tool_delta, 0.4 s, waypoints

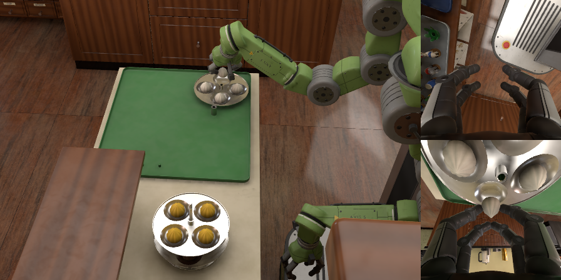R 46 1005 1365, -11 82 56, -98 0 -20, 27, tips 19 -21 146, 18 23 146, -18 6 146, -18 -6 146. L 279 1329 782, 0 100 0, 97 0 22, 39, tips 18 27 147, 18 -27 147, -18 -27 147, -18 27 147. Base. Camera 1889, 0 71 71, 100 -1 0

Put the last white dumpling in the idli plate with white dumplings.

R513501518500500501485t500503499i500496498m500496498r500504498 L500500500500500500501t500500500i500499500m500499500r500500500 B500500500
